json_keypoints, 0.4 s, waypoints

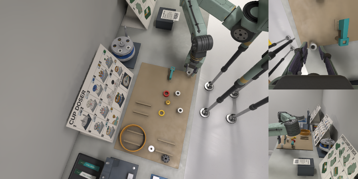R 435 220 66, 0 0 -100, 98 -17 0, 37. Base. Camera 537 753 961, 17 -35 -92, -95 -29 -7
{"arm": {"points": [435.4, 220.5, 186.3, 407.5, 224.9, 66.3, 463.3, 215.1, 66.3]}, "base": [0.0, 0.0, 0.000]}

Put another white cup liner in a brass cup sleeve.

{"arm": {"points": [435.2, 220.4, 176.6, 407.4, 225.0, 56.6, 463.1, 215.0, 56.6]}, "base": [-0.1, 0.2, 0.000]}
